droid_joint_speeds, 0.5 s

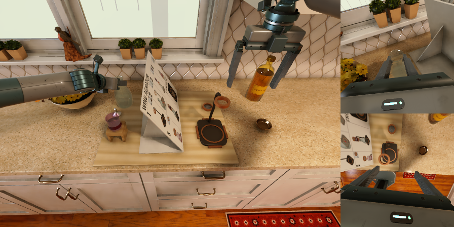R joints 106 43 -86 103 -75 101 -118, 581 -231 323, 0 0 -100, 0 -100 0, 128. L joints 84 55 -98 106 -148 45 -112, 784 294 162, 80 -14 -58, -18 -98 0, 41. Torso joints 815. Base. Camera 138 6 626, 69 4 -72, 6 -100 0

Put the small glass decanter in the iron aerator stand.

[0.01, -0.01, 0.00, -0.01, 0.01, 0.01, 0.00, 0.00, 0.47, 0.02, 0.00, 0.06, 0.56, 0.19, -0.29, 0.76, -0.008, 0.000, 0.000, 0.000]
